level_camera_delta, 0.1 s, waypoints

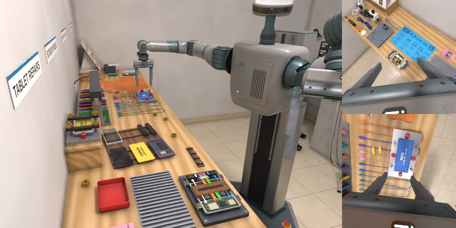R -182 484 1691, 0 100 1, 95 0 31, 83. L 294 258 395, -19 88 -44, -91 0 41, 128. Base. Camera 1361, 0 39 92, 100 -1 0

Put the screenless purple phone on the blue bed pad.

R520500380499502500500 L500500500 B500500500
